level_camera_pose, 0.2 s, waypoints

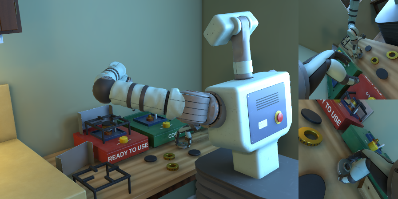R 142 703 1581, -2 100 1, -82 -3 57, 50, tips 14 13 105, 20 77 107, 5 74 105. L -62 471 1485, 3 100 2, -84 3 -54, 50, tips 13 -8 104, 20 -71 105, 6 -71 106. Base. Camera 724, -1 28 96, 100 4 0
R535676645498600501418497557050t500500500i500500500m500500500 L485618621503600502416503446050t500500500i500500500m500500500 B500500500

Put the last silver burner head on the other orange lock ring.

R535676645498600501418497557035t499517497i500496501m500482497
